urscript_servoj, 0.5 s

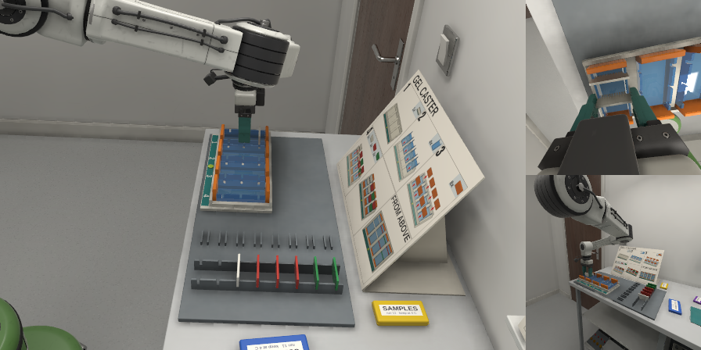R joints 2 77 -106 87 -103 74 -91, 672 336 57, 0 -1 -100, 0 -100 1, 59. Torso joints 557. Base. Camera 686 -802 707, 3 82 -57, 100 0 5
servoj([0.0339, 1.3389, -1.8499, 1.5100, -1.7991, 1.2938, -1.5947])
rq_move(95)
set_torso([0.557])
set_base([0.000, 0.000, 0.0000])

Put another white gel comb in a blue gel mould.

servoj([0.0313, 1.3307, -1.8559, 1.5003, -1.8050, 1.2854, -1.5986])
rq_move(122)
set_base([0.000, 0.000, 0.0002])
